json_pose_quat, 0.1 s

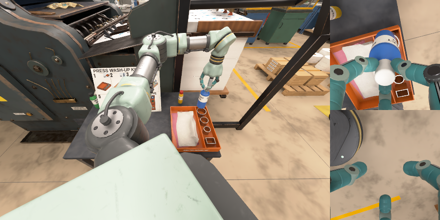R 302 -353 202, 0 -1 -100, 8 -100 1, 55, tips 0 -35 146, 31 18 146, -31 18 146. L 531 394 213, 1 0 -100, 97 -26 0, 18, tips 0 17 146, 15 -9 146, -15 -8 146. Base. Head 60 48. Camera 65 68 601, 33 58 -75, 86 -51 0
{"right": {"position": [0.302, -0.353, 0.202], "rotation": [0.007, 0.999, 0.042, 0.001], "gripper": 0.055, "thumb": [0.000, -0.035, 0.146], "index": [0.031, 0.018, 0.146], "middle": [-0.031, 0.018, 0.146]}, "left": {"position": [0.531, 0.394, 0.213], "rotation": [0.000, 0.794, 0.608, 0.003], "gripper": 0.018, "thumb": [0.000, 0.017, 0.146], "index": [0.015, -0.009, 0.146], "middle": [-0.015, -0.008, 0.146]}, "base": [0.000, 0.000, 0.000], "head": [1.041, 0.839]}

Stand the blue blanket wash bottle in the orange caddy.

{"right": {"rotation": [0.007, 0.999, 0.042, 0.002], "thumb": [0.000, -0.036, 0.146], "index": [0.032, 0.018, 0.146]}, "left": {"position": [0.523, 0.368, 0.207], "rotation": [0.002, 0.794, 0.608, 0.000], "gripper": 0.026, "thumb": [0.000, -0.013, 0.126], "index": [-0.022, 0.014, 0.113], "middle": [0.020, 0.012, 0.116]}}
